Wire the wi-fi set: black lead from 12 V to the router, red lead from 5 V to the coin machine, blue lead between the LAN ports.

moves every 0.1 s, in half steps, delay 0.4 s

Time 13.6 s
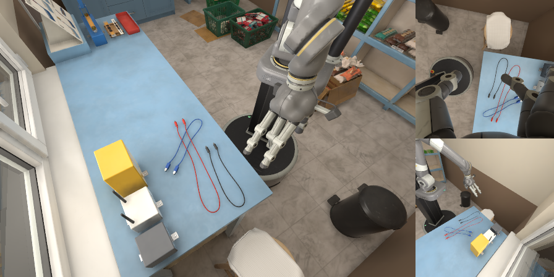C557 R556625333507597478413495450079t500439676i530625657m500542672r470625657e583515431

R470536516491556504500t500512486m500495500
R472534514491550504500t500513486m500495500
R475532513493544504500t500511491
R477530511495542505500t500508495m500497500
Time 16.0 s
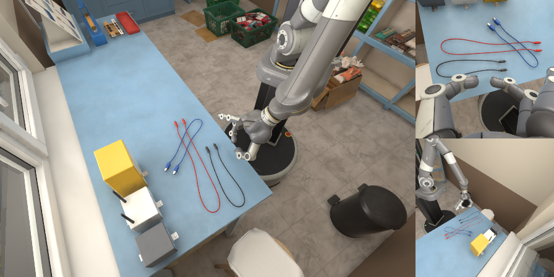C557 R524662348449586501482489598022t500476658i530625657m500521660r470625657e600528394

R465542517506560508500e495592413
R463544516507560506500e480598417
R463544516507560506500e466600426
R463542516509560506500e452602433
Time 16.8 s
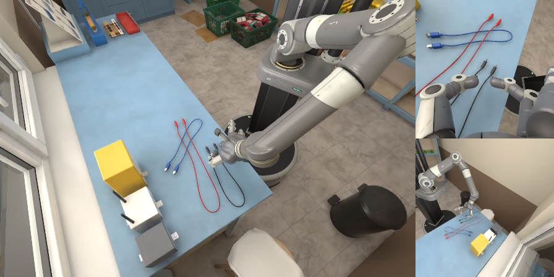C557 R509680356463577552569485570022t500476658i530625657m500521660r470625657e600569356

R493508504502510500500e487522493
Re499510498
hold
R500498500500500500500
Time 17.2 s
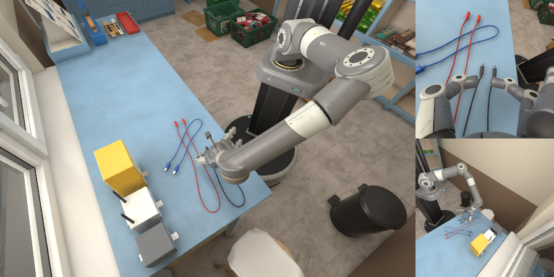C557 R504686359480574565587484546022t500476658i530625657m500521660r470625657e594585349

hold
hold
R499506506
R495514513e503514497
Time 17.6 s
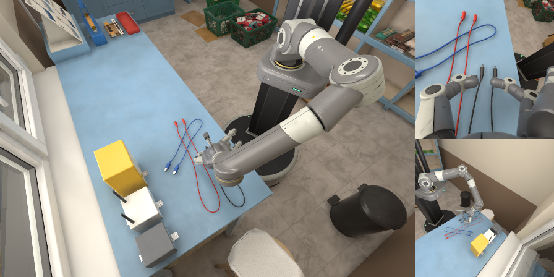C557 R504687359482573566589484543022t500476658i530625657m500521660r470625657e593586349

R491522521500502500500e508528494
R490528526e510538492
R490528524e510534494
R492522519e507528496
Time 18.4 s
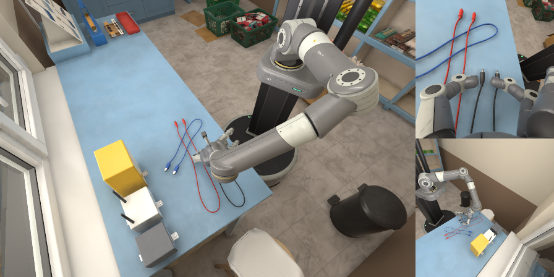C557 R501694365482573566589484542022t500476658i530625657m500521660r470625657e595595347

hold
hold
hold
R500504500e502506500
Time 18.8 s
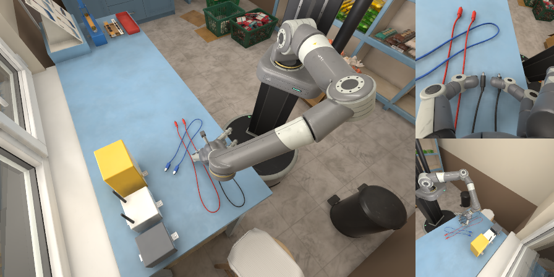C557 R500695367482573566589484542022t500476658i530625657m500521660r470625657e596598347

R500508500e506514499
R500508500e507524497
R500506500e509524498
R500508502498500500500e506520499
R500508500e506518499
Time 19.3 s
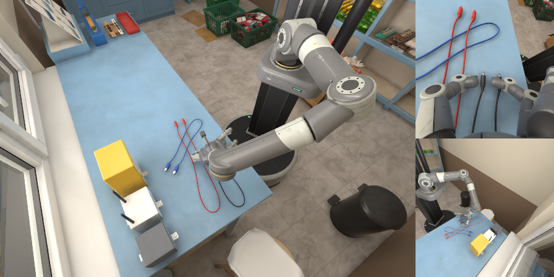C557 R500696367482573566589484542022t500476658i530625657m500521660r470625657e596600347

R500508500e506520499
R500510500e502518499
R500510500e504518499
R500500500e498494501
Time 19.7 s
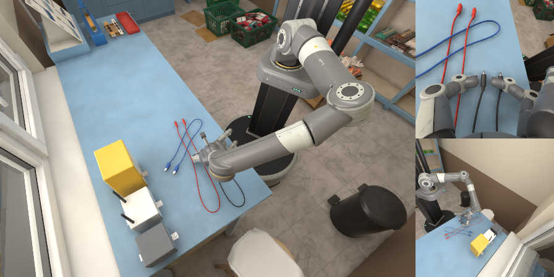C557 R500698367482574565589484542022t500476658i530625657m500521660r470625657e598604346

Rt500499501
hold
hold
Rt500499501
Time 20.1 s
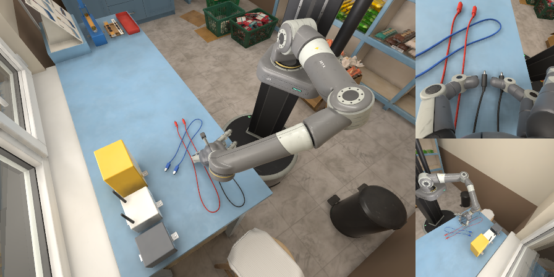C557 R500698367482574565589485542021t500477657i530625657m500521660r470625657e599606346

hold
R494502499
R483502492
R476504488
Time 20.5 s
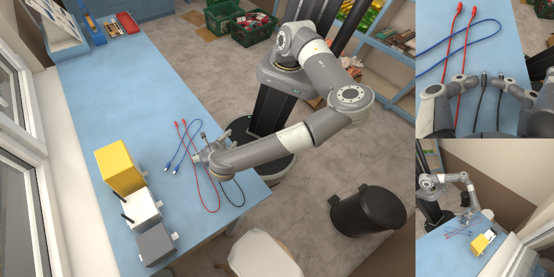C557 R500698367482574565589484542021t500476658i530625657m500521660r470625657e599605346

R476504490
Rt500501500i500499501m500499500r500499501
R501504502t500502499i500496504m500496498r500496504
R509504504t500504500i500500501m500496500r500500501
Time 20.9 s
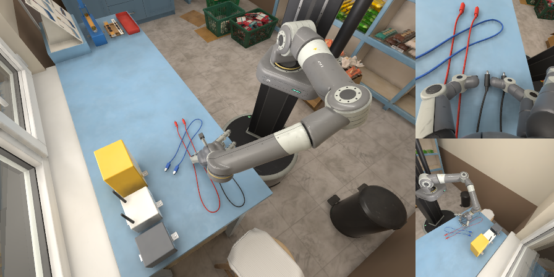C557 R498698365482574565589484542020t500477658i530625657m500521660r470625657e596606346

Rm500496501
R503504503m500497501
Rt500504500i500501499m500496500r500501499
Rm500495500
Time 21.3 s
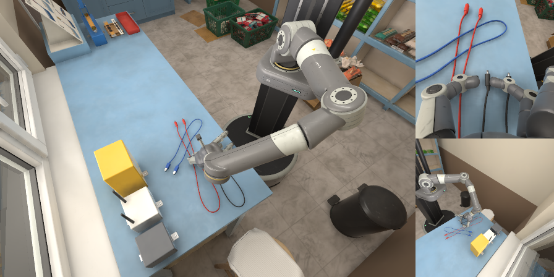C557 R497698365482574565589485543017t500478657i530623658m500518659r470623658e595606346

Rt500504500m500495500
Rt500504500m500495500
Rt500504500m500495500
Rt500505500m500495500
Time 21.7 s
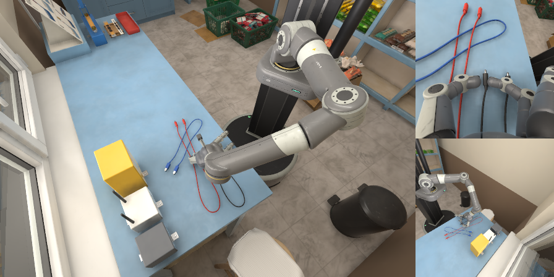C557 R497698365482574565589485543010t500481658i530623658m500514660r470623658e596606346

Rt500502499i500501499m500497499r500501499
Rt500504497i500498501m500493496r500498501
R501506502t500506496i500494505m500490494r500494505
Ri500492507r500492507
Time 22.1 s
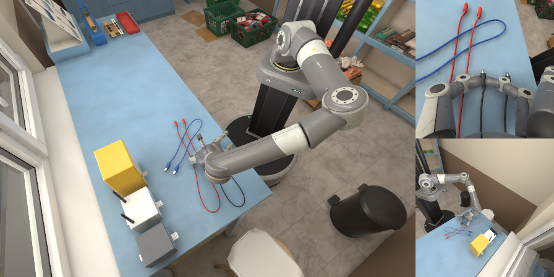C557 R497698365482574565589484543004t500483659i530623659m500511661r470623659e595606346

Ri500493505r500493505
Ri500494504r500494504
Ri500495503
Ri500493504r500492505
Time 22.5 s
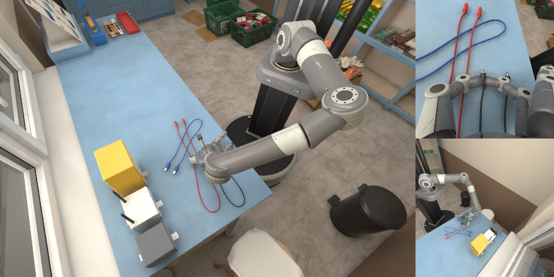C557 R497698365482574565589484543004t500483658i530613667m500510661r470614666e595606346

Ri500493504r500492505
Ri500493504r500492505
Ri500493504r500492505
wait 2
R500490500t500510495i500499500m500486492
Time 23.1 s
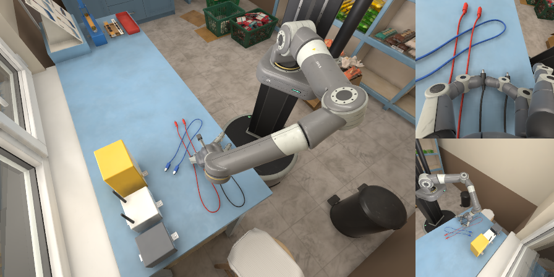C557 R497698365483574565589484542004t500483659i530604672m500510661r470611668e595606346

R500478500500498500500t500514492i500501499m500479486
R496464493502490499500t500515491i500499500m500478485r500494503
R490456481503480497500i500497501m500477485r500496502
R484464463505468495500r500496502
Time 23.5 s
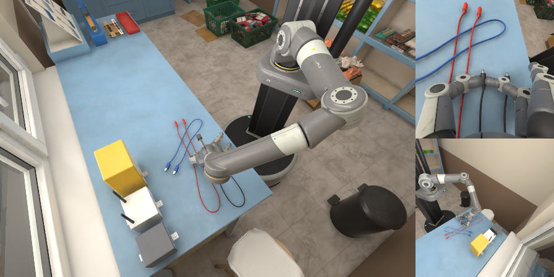C557 R497698365483574565589483542004t500483659i530599675m500510661r470610669e595606346

R480476452506458491500i500497501r500495502
R479486448509454490500t500515490
R477490449508454492500r500496502
R477492448510454492500
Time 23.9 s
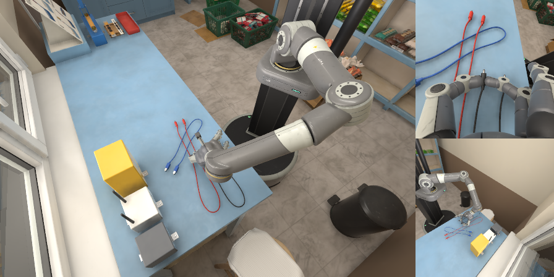C557 R495690362477574564583481552003t500483659i530597675m500510661r470602673e598600347

R479492448510454492500r500498501
R479494448510454494500
R479496450511452496500
R477498448511452496500
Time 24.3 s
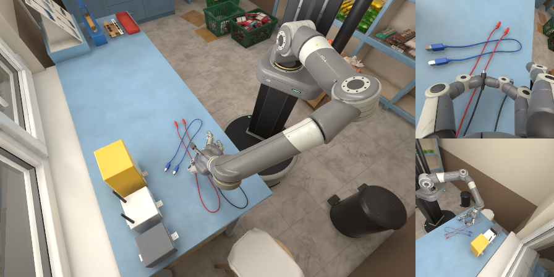C557 R490687350462572558559471575003t500483659i530595676m500510661r470597675e600598347

R477500448511454496500
R477504449511454498500
R479506448511452498500
R479506448512452501500
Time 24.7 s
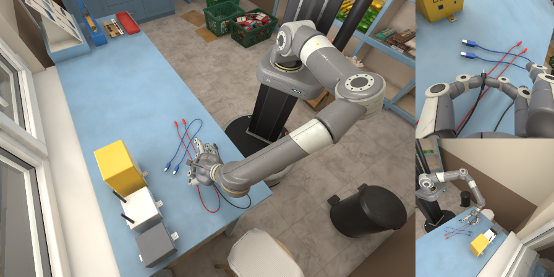C557 R485686338446569548528461588003t500483659i530595676m500510661r470595676e602597348

R477506448512454503500
R474508445512454503500
R468508443510454502500
R460512450507464504500
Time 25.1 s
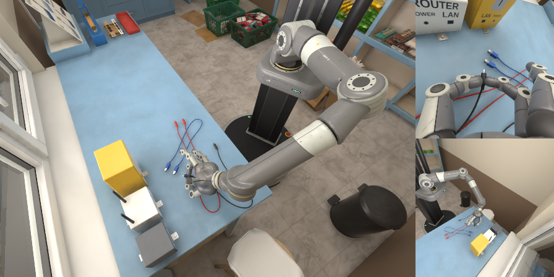C557 R480687326433567533495452588003t500483659i530595676m500510661r470595676e603597348

R458514460503476503500
R462514469501488502500
R468510478
R478508487498498500500
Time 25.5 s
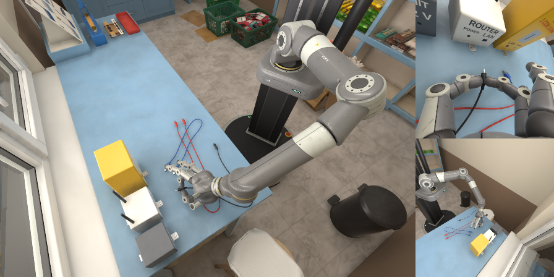C557 R473688314424563514468444577003t500483659i530595676m500510661r470595676e600598347

R485506493
R493502496
hold
hold
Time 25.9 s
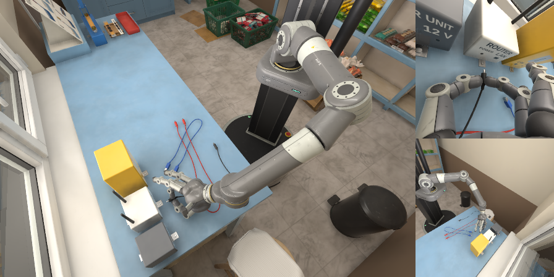C557 R466691307422562509463443573003t500483659i530595676m500510661r470595676e594602346

hold
R493498496500494500500
R488498491502490500500
R486498491502490500500
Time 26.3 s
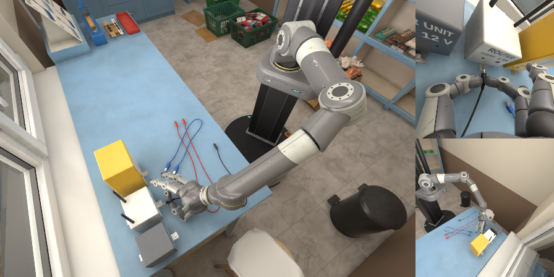C557 R464692306422562509462443573003t500483659i530595676m500510661r470595676e593602346

R488498491500488498500
R490496491500488498500
R489496493500490500500
R489498493
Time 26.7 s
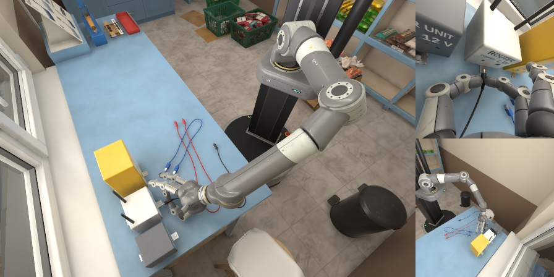C557 R463691305422562506459442571003t500483659i530595676m500510661r470595676e591602346

R491500496
R491500494
R493500494
R493500496
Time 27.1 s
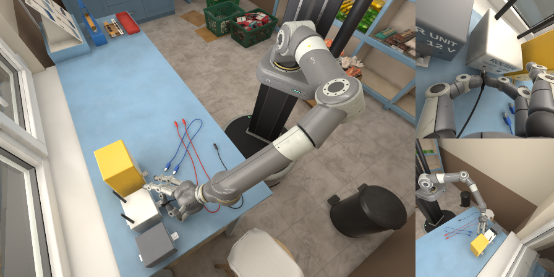C557 R460691303422563500454442567003t500483659i530595676m500510661r470595676e588599347

R493500496
R491498494
R489498493
hold
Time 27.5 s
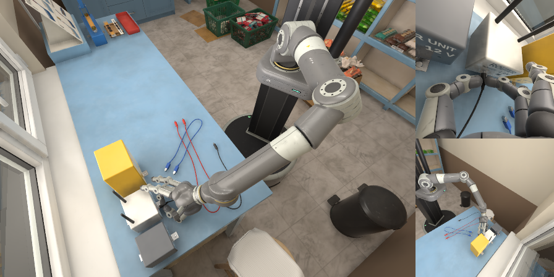C557 R459691302422563500453442567004t500483659i530595676m500510661r470595676e587600346

hold
hold
hold
hold
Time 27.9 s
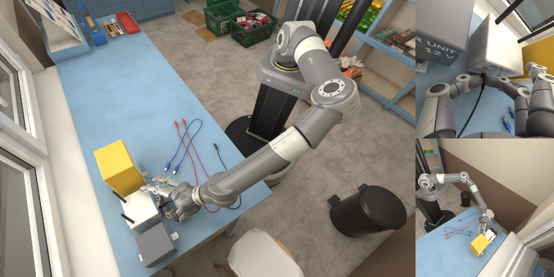C557 R458691302422563500453442567004t500483659i530595676m500510661r470595676e586600346

hold
hold
hold
R498500500
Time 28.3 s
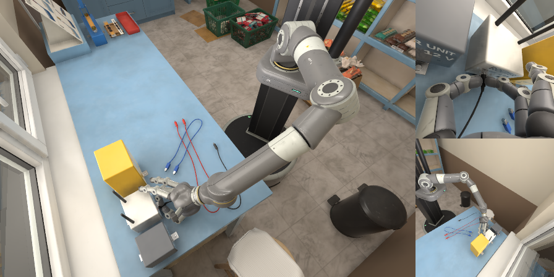C557 R458691302422563500453442567003t500483659i530595676m500510661r470595676e586600346

R500500500t500512493m500483490
R501500502t500504498m500494497
Rt500499500m500501500
Rt500498500m500502500
Rt500496500m500504500
R500498500t500495500m500505500
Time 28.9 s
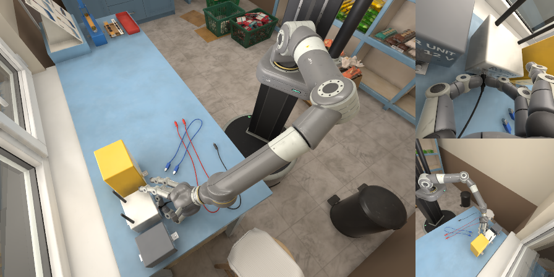C557 R458691302422563500453442567003t500483660i530595676m500510661r470595676e586600346

Rt500496499i500514493m500507500r500514492
Rt500499499i500517491r500519489
Ri500517490r500520488
Rt500501499i500516489m500501499r500517488
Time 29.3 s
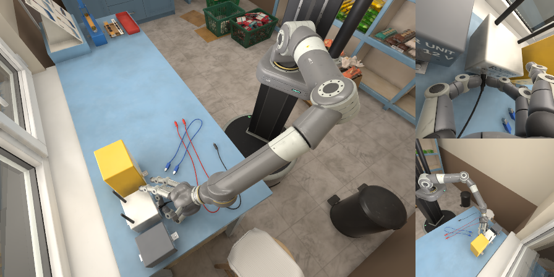C557 R458691302422563500454443567010t500480660i530595676m500513661r470595676e586600346

R502502500i500514490r500511491
R505508505500500502500i500510492r500508494
R510512510497502503500r500505496
R511512513i500502498
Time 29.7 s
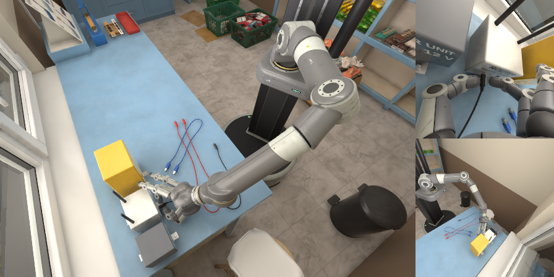C557 R458691302422563500454442567016t500479658i530614665m500518661r470616664e586600346

R509510512499502504500i500504496
R506506508500502502500r500502498
Ri500505496
Ri500503497
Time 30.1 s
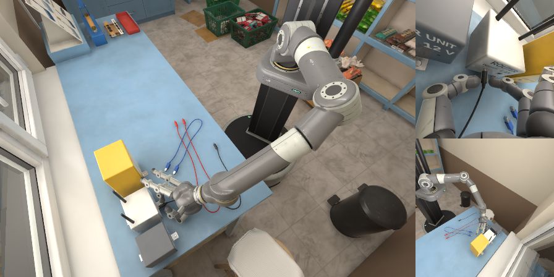C557 R460693304421561499455443568015t500479658i530621660m500518660r470624658e589602346

Rt500504500m500496500r500502498
Rt500505500m500495500
Rt500505500
Rt500504500m500495500
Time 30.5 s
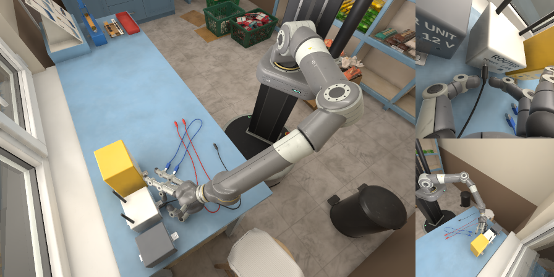C557 R460694305421561500456443569015t500479658i530624658m500518660r470623659e591603346

Rt500504500m500495500
Rt500499500m500499500
Rt500503498i500497502m500494497r500501499
Ri500495505r500500499
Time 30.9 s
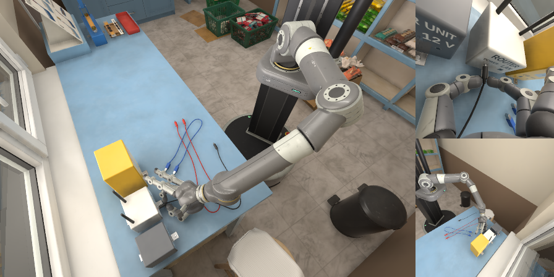C557 R460694304421561500456442569006t500484658i530624657m500513660r470621660e591603346

R498500500i500495504r500499500
R499498498t500504498i500494505m500494497r500499500
R497496497i500497502m500493497r500501499
R493496496t500505498i500501499m500492496
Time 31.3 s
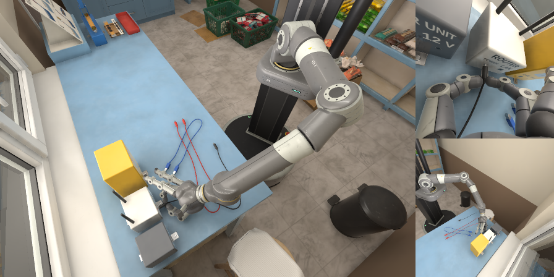C557 R460694305421561500456442569004t500484658i530622659m500512660r470620661e591603346

R489498493r500503497
R485498493t500506497i500504497m500491495r500503498
R484498490m500490494
R482498490
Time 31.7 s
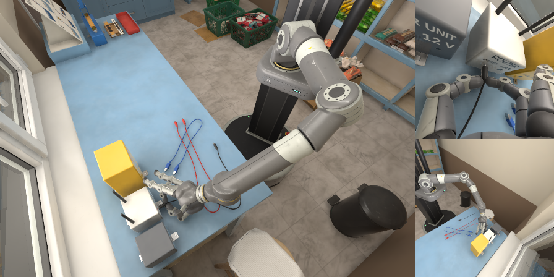C557 R460693304421561500456442569004t500485658i530613667m500512660r470614666e591603346

R483498492t500507497i500501499m500488494r500501499
R485498493
R485498493t500507497m500486493r500499500
hold
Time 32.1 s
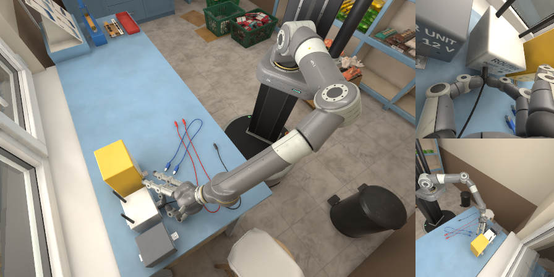C557 R459693303421561500456442569004t500485657i530615665m500513660r470616665e589604346

Rt500508496i500502499m500485492r500502499
hold
R489498495t500509496i500501499m500483491r500503498
R494498499
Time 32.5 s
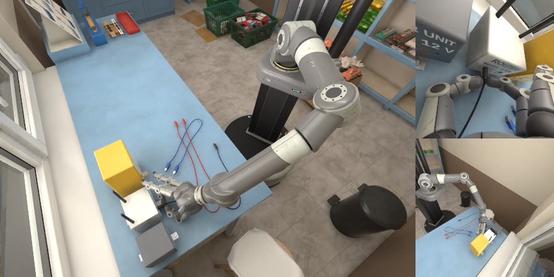C557 R459693303421561500456443569004t500485657i530612668m500513660r470610669e589604346

R498498501t500510495i500498501m500482490r500499501
R501498502i500496503m500482489r500498501
R501500502t500511494i500494504m500481488r500498501
Rr500498501
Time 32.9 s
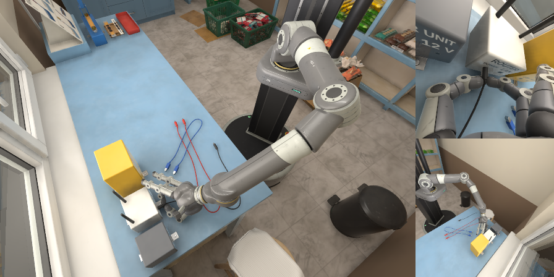C557 R459693303421561500456442569004t500485657i530613667m500512660r470613667e589604346

Rt500508496m500486492r500493504
Rt500507497i500496502m500488494r500492505
hold
Rt500504497i500503498m500492495r500502499
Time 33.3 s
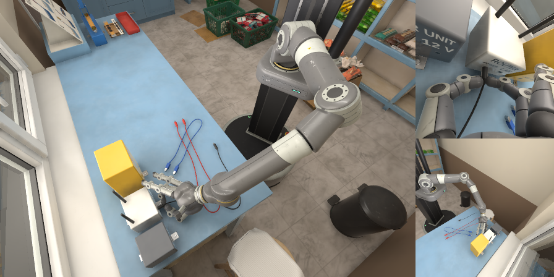C557 R459693304421561500456442569004t500485657i530607671m500512660r470611668e590603346

Rt500499499i500514490m500500498r500513491
Rt500495500i500516489m500506499r500519487
Ri500514489r500517487
Rt500495501i500510492m500506501
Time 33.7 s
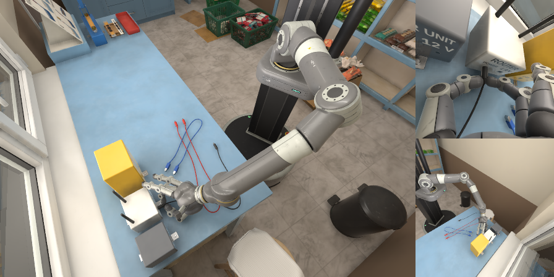C557 R459693304421561500456442569004t500485658i530604672m500512661r470604672e590603346

Rt500498500
Rm500501500
hold
hold
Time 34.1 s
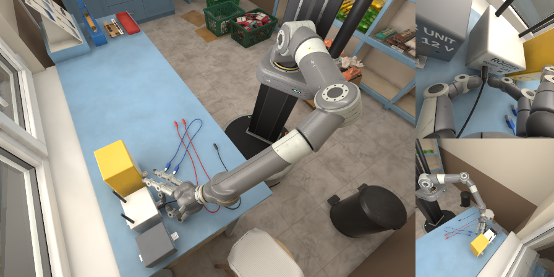C557 R460693304421561500456442569013t500480658i530621660m500517660r470623658e590603346

hold
R521486505t500497500m500504500
R545474510498504500500
R567464528494520499500m500503500
R577466549493536496500
R570474559491548496500
